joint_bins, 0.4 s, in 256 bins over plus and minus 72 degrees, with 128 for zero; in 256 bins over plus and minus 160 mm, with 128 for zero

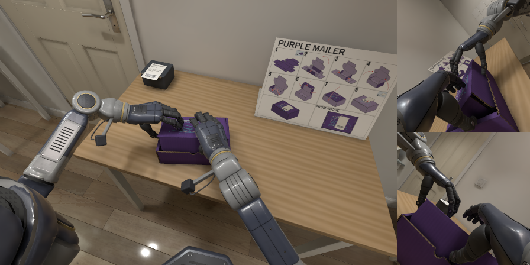R joints 17 6 -61 110 -19 -37 23, 459 94 908, 57 35 -74, 63 39 67, 81, tips 16 -2 124, 21 94 126, 4 94 125, -13 94 122, -28 96 106. L joints 74 48 -74 91 107 -73 -72, 464 191 895, 21 -45 -87, -24 84 -49, 71, tips 15 -4 124, 21 -88 126, 4 -91 125, -12 -88 121, -28 -89 109. Torso joints 531. Base. Head 12 52. Camera 104 15 1385, 60 13 -79, 21 -98 0

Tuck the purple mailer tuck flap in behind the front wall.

128 127 128 128 128 128 127 175 127 129 129 128 128 128 128 128 128 128 128 128 128 128 128 127 129 127 129 127 129 129 217 127 123 130 128 128 128 128 129 128 128 123 128 128 123 126 128 128 128 128 128 128
